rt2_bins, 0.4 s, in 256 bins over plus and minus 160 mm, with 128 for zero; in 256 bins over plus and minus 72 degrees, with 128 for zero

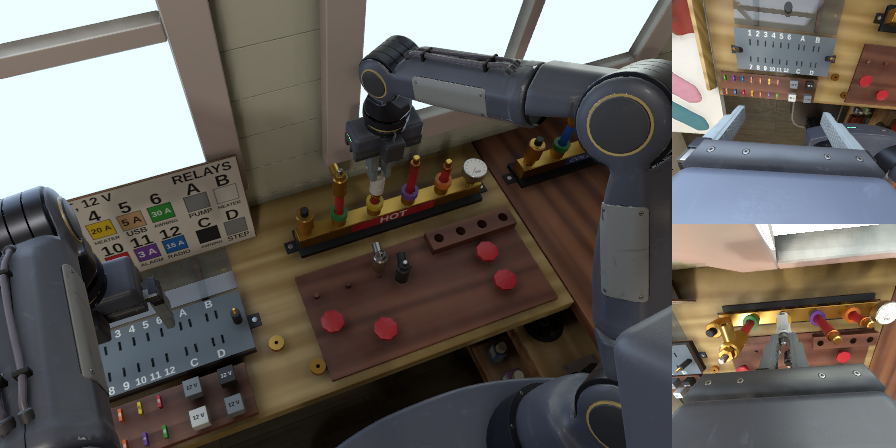R 534 -77 157, 0 0 -100, 0 -100 0, 14. L 337 350 278, 0 0 -100, 0 -100 0, 110. Base. Camera 38 193 884, 49 -19 -85, -35 -94 1

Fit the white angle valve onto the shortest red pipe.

0 128 128 114 128 128 128 240 128 128 128 128 128 128 0 128 128 128
